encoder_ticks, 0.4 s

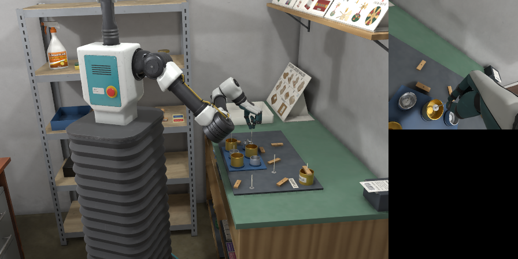R joints -7 46 117 9 -101 87, 352 -492 169, 0 0 -100, 26 -97 0, 0, tips 15 36 125, 17 50 125, 7 44 73, -10 40 65, -21 39 58. Torso joints 428. Base. Camera -1357 -824 850, 87 32 -37, 33 -94 -3
1964,2575,3375,2147,897,3035,0,15,36,125,17,50,125,7,44,73,-10,40,65,-21,39,58,428,0,0,2048

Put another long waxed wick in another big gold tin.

1930,2597,3390,2165,905,3072,0,15,39,124,17,51,125,7,44,73,-10,40,65,-21,39,58,428,0,0,2048
